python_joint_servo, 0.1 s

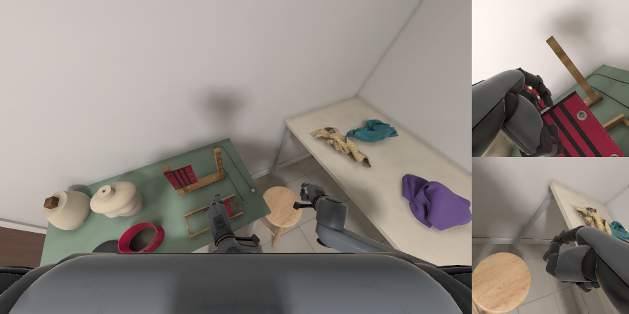R joints -19 69 -44 126 -14 -56 94, 355 -295 908, -1 0 -100, 95 -31 -1, 0, tips 35 77 95, 29 110 121, 6 40 65, -13 38 59. L joints -21 22 -66 104 -79 -82 104, 312 69 938, 47 20 -86, -78 -35 -52, 14, tips 17 -24 108, 26 -67 108, 6 -44 75, -13 -40 66. Torso joints 833. Head 0 56. Camera 121 0 1576, 56 0 -83, 0 -100 0
right.servo_j([-0.331, 1.201, -0.765, 2.192, -0.240, -0.971, 1.645])
right.gripper.move(0.000)
right.move_thumb(0.035, 0.077, 0.095)
right.move_index(0.029, 0.110, 0.121)
right.move_middle(0.006, 0.040, 0.065)
right.move_ring(-0.013, 0.038, 0.059)
left.servo_j([-0.370, 0.389, -1.152, 1.807, -1.380, -1.435, 1.818])
left.gripper.move(0.014)
left.move_thumb(0.017, -0.024, 0.108)
left.move_index(0.026, -0.067, 0.108)
left.move_middle(0.006, -0.044, 0.075)
left.move_ring(-0.013, -0.040, 0.066)
torso.move(0.833)
head.move(-0.001, 0.972)

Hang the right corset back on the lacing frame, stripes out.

right.servo_j([-0.331, 1.201, -0.765, 2.192, -0.239, -0.972, 1.644])
right.move_index(0.029, 0.110, 0.120)
left.servo_j([-0.382, 0.374, -1.209, 1.718, -1.517, -1.510, 1.911])
left.move_index(0.026, -0.066, 0.108)
